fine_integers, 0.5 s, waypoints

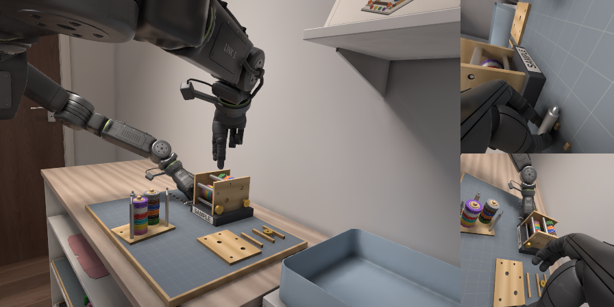R 411 -324 271, 0 0 -100, 62 79 0, 53, tips 13 6 104, 20 72 105, 5 72 105, -8 34 56, -18 32 50. L 615 33 31, 50 -3 -87, 5 100 -1, 2, tips 12 -28 104, 13 -49 106, 5 -37 57, -8 -34 51, -18 -33 46. Base. Camera 19 -768 401, 67 71 -20, 73 -68 6
41052,-32446,27066,-10217,-29677,-30,5346,1289,610,10438,2018,7207,10531,499,7225,10537,-817,3360,5556,-1822,3233,5034,61451,3295,3051,671,26176,-297,247,1241,-2797,10415,1305,-4944,10621,534,-3665,5746,-836,-3363,5120,-1783,-3321,4594,0,0,0

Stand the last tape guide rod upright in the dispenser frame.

41094,-32434,27052,-10216,-29676,-23,5379,1306,617,10440,2014,7136,10529,495,7242,10540,-819,3373,5509,-1809,3231,5039,60645,3227,6138,-70,26468,-710,0,1240,-3262,10320,1435,-4156,10395,533,-3665,5585,-840,-3464,4979,-1777,-3413,4450,-5,2,0
